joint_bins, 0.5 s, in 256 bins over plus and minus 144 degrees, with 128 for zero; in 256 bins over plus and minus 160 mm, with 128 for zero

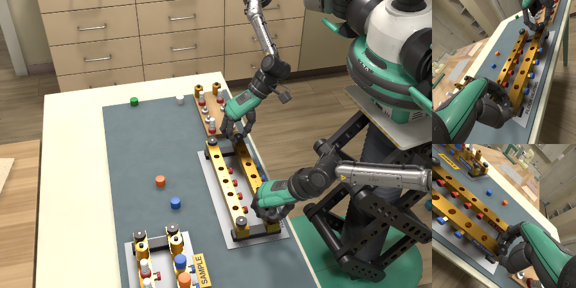R joints 88 56 -106 135 32 -75 92, 402 -121 72, 0 0 -100, 100 -1 0, 18, tips 11 31 123, 25 63 125, 6 64 124, -10 43 56, -22 42 51. L joints 108 69 -125 122 72 -32 14, 438 179 72, 0 0 -100, -71 70 0, 16, tips 23 -32 123, 24 -65 125, 5 -61 124, -10 -43 56, -22 -42 51. Torso joints 263. Base. Camera 821 857 945, -26 -72 -65, -94 34 0

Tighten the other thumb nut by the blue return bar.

126 120 131 124 132 112 146 5 130 129 128 127 127 128 128 128 128 128 128 128 128 128 128 118 127 140 120 154 121 87 1 123 128 128 128 128 128 128 127 129 128 128 128 128 128 128 128 128 128 128
